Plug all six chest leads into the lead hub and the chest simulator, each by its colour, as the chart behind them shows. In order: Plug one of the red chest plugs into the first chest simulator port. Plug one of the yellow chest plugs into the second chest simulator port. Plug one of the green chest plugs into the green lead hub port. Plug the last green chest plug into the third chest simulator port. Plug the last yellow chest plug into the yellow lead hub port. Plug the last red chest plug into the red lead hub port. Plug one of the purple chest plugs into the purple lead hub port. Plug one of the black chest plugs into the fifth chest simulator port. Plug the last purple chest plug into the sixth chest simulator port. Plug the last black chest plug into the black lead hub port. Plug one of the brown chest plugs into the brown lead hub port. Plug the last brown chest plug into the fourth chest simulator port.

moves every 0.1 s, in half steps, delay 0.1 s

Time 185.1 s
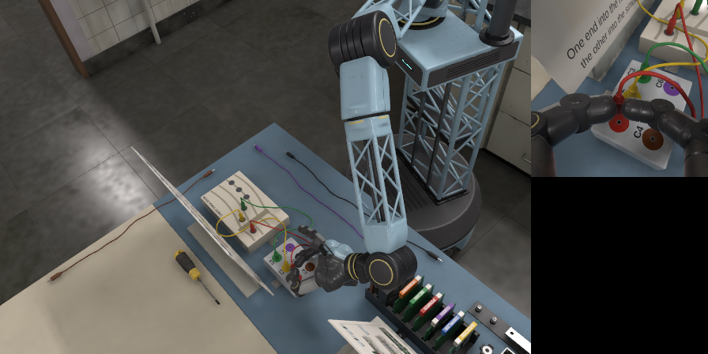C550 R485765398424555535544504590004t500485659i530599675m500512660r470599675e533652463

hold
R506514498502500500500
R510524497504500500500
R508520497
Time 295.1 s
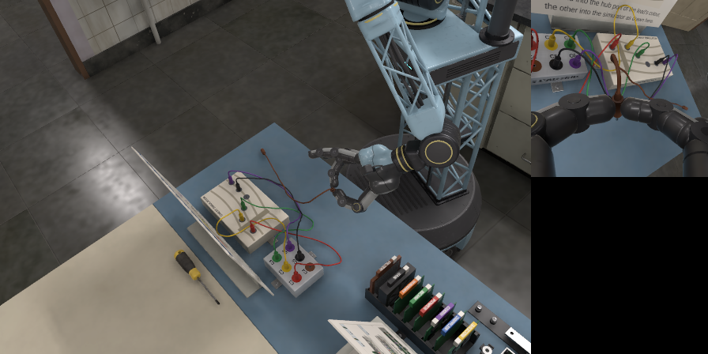C550 R512736432418556507476454586004t500484658i530594676m500511661r470594676e528608491

R445554421472496500500
R447560425470496498500
R449564429468496498500
R457552447472498498500
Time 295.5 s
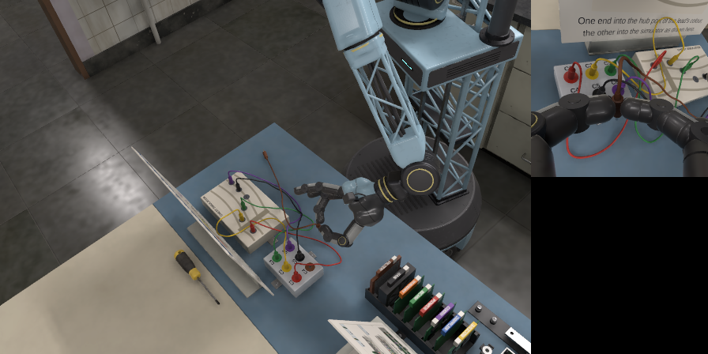C550 R502749415418557494474473593004t500484658i530594676m500511661r470594676e522619485

R476526473484498499500
hold
Rt500512492m500481488
R496498502t500509494i500498501m500486492r500498501
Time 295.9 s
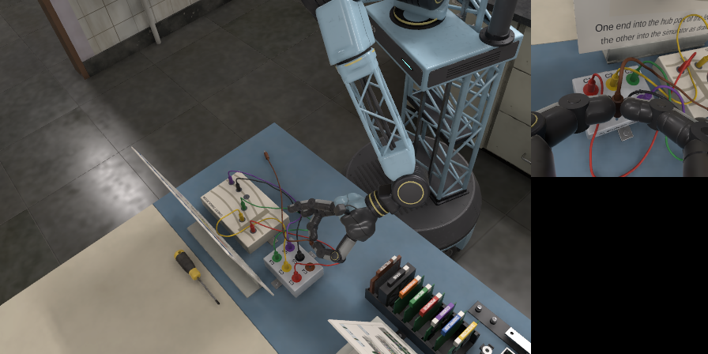C550 R498754409418557488474482595004t500484658i530594676m500511661r470594676e519626483

Rt500506496m500490495
Ri500499501r500499501
R498498502i500501500r500501500
Rm500490494
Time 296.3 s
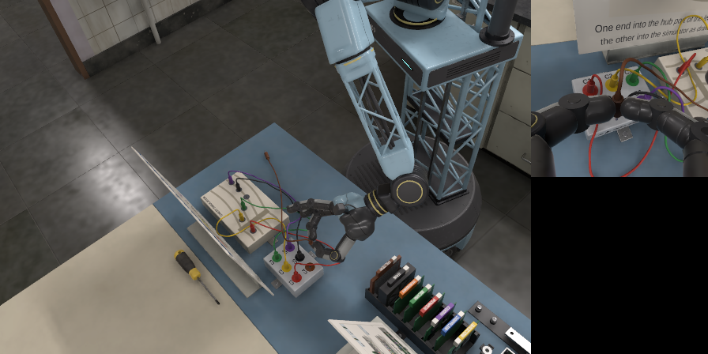C550 R497754410419557488473482595004t500484658i530594677m500511661r470593677e519626484

hold
hold
R487526487486502499500
R478550475474502498500e472548494
R479554479474502496500t500507496
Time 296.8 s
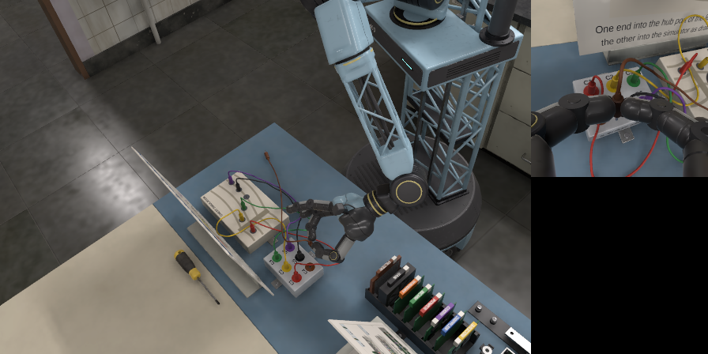C550 R496756408419556486474486596004t500484658i530594677m500511661r470594677e518627483

R485540489478502497500t500509495m500486492
R494520496486500499500t500510494m500484490
Rt500511494m500482489
Rm500483490
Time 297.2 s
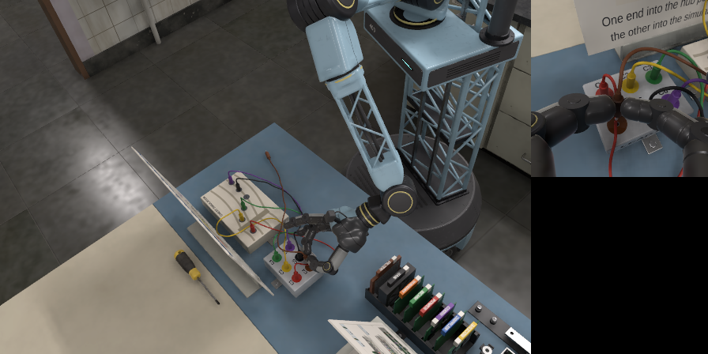C550 R493765405419555479476502597004t500484658i530594677m500511661r470594677e513635482

R500500502500500500500t500507496i500499500m500488493r500499500
R500500500m500489494
R500500500
Rr500501500
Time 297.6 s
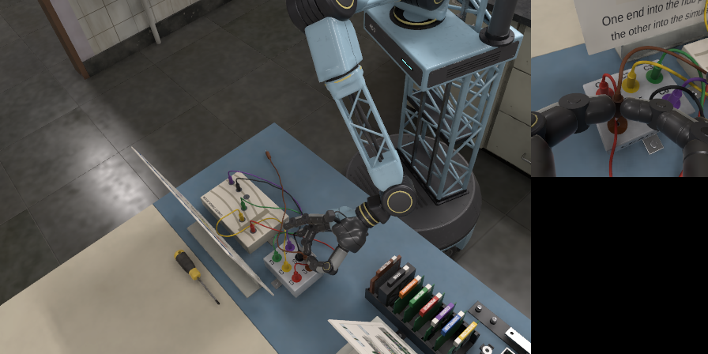C550 R493765405419555478475502597004t500484659i530594677m500511661r470593677e513635483

R502500500
hold
R500500500
hold
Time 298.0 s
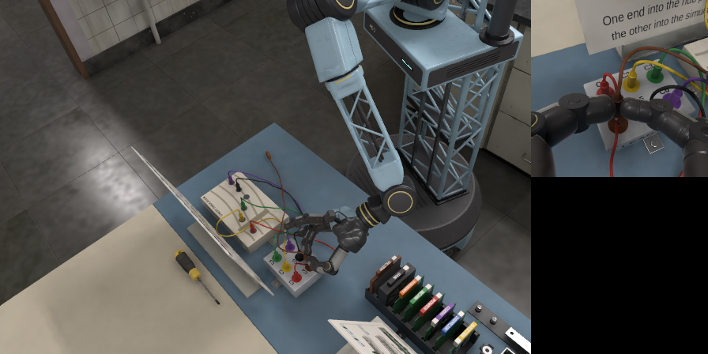C550 R494765405419555478475502597004t500484659i530594676m500511661r470594677e513635482

hold
R498500506
R497500510502500500500
R495508510
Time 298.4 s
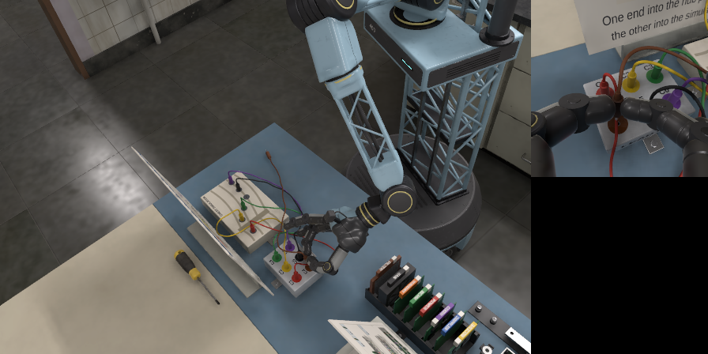C550 R493765405419555478475502597004t500484659i530594676m500511661r470594677e513635483

R494514504
R498514498502500502500
R501508492
R507504482504500502500t500508496i500501500m500488493
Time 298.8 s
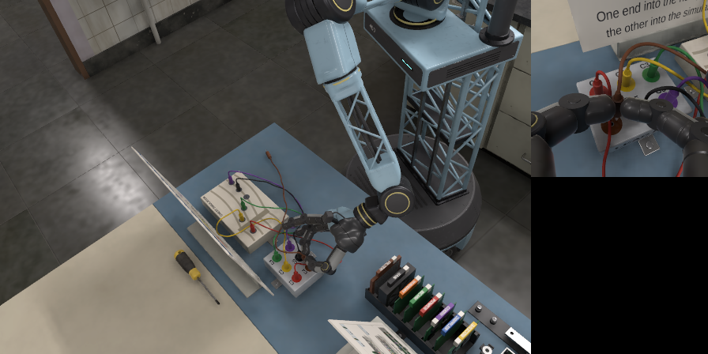C550 R492767407419555479475500597004t500484659i530594676m500511661r470594677e513637482

R510502471t500507496m500489494
R512500467504500500500
R512500469504500500500
R510500475
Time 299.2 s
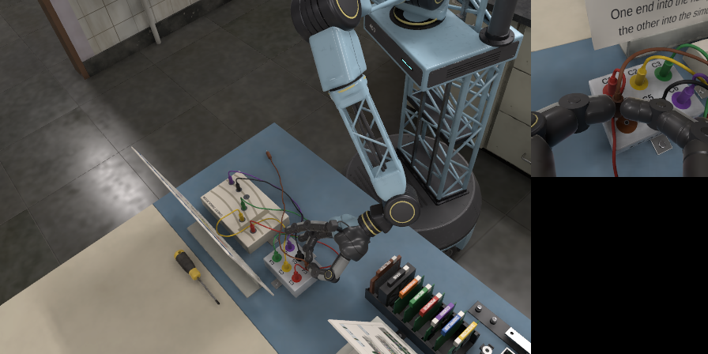C550 R494768401419555481476497597004t500484659i530597675m500511661r470594677e516639479

R507500482
R503498490
R502498500
R497500514496498504500
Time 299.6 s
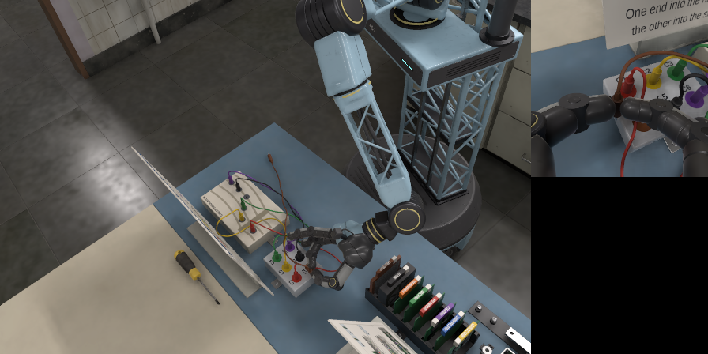C550 R496768397419555482476496597004t500484659i530597675m500511661r470594677e518641477

R494500526495498510500
R496504532491500519500t500508495m500488493
R498504532490500525500
R502504524488500525500t500509495m500486492
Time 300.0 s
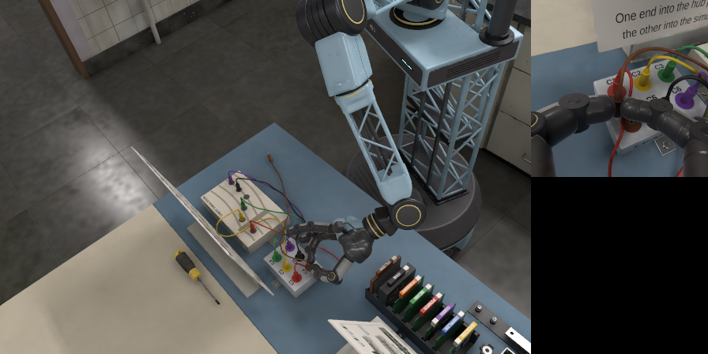C550 R495768402415548479475498597004t500484659i530596676m500511661r470594677e518641476

R503502518489500521500t500511494m500484490
R505502510495500512500t500512493m500482489
R502502504498502506500t500511493i500499500m500483489
Rt500508495i500498501m500488493r500499500
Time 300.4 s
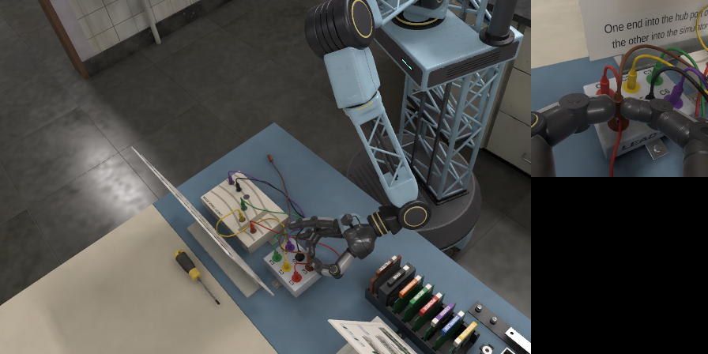C550 R495768405409534476475501597003t500484659i530595676m500511661r470594677e522646471

R500500500t500507496i500499500
hold
Rr500501500
hold
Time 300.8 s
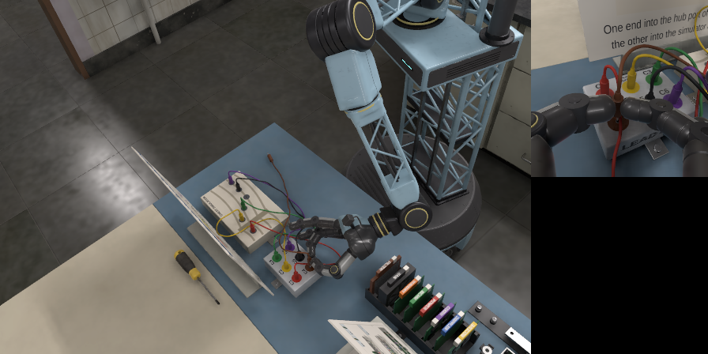C550 R495768406409534477476501597004t500484659i530593677m500511661r470593677e522646471

R496502504500500498500
R493504508498500496500
R491504515
R493502520
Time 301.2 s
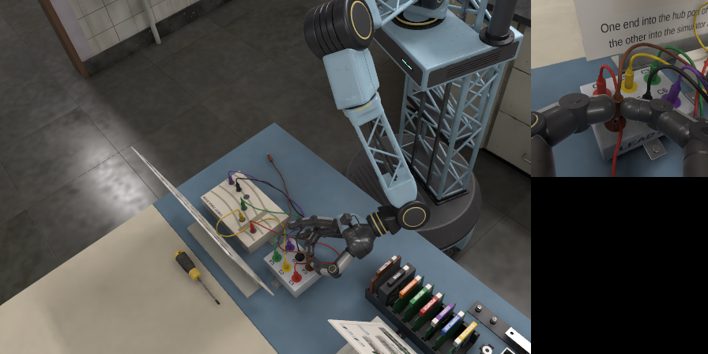C550 R494769407409535477476502597004t500484659i530593676m500511661r470594677e521646472

R496500526
R496500526
R497500520
R501500508
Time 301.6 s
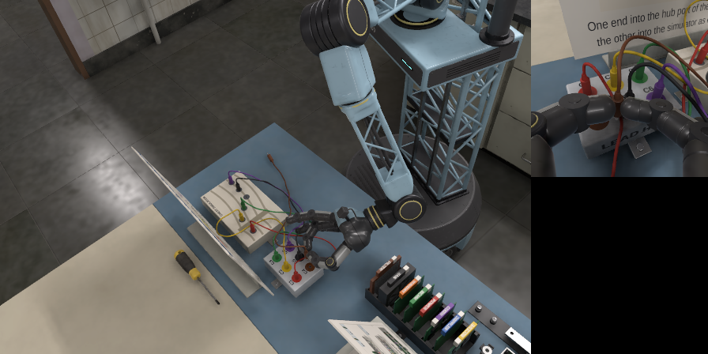C550 R494769412409535476476502597004t500484659i530593676m500511661r470594677e519645474

R503498492
R505498480
R506498474
R504498474
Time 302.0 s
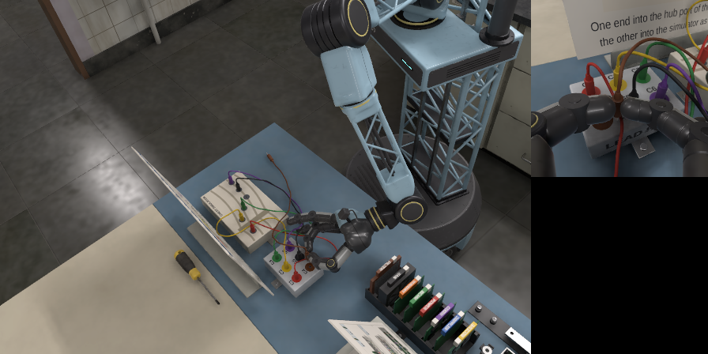C550 R494769409409535476476502597004t500484659i530593676m500511661r470594677e520645473

R503498480
R503500488
R502500496500498498500
hold
